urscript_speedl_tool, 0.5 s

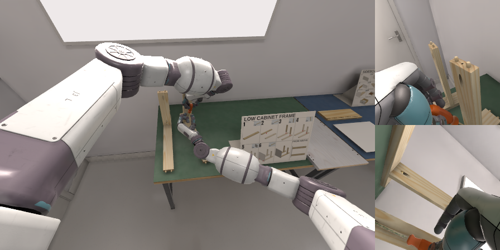R 6 557 619, 19 -14 97, -97 -18 16, 9, tips 21 37 153, 24 78 155, 8 54 93. L 25 511 666, -11 96 27, 99 9 8, 14, tips 23 -41 152, 34 -75 154, 9 -76 154. Base. Head 2 46. Camera 1538, 0 72 70, 100 0 0

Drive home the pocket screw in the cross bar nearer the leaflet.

speedl(in_tool([0.000, 0.000, 0.000, 0.00, 0.00, 0.00]), a=5) # right
rq_move(236) # right
set_thumb([0.000, 0.000, 0.000]) # right
set_index([0.000, 0.000, 0.000]) # right
set_middle([0.000, 0.000, 0.000]) # right
speedl(in_tool([-0.001, 0.001, 0.000, 0.06, -0.01, 1.43]), a=5) # left
rq_move(255) # left
set_thumb([0.000, 0.000, 0.000]) # left
set_index([0.000, 0.000, 0.000]) # left
set_middle([0.000, 0.000, 0.000]) # left
set_base([0.000, 0.000, 0.000])
set_head([0.00, 0.00])
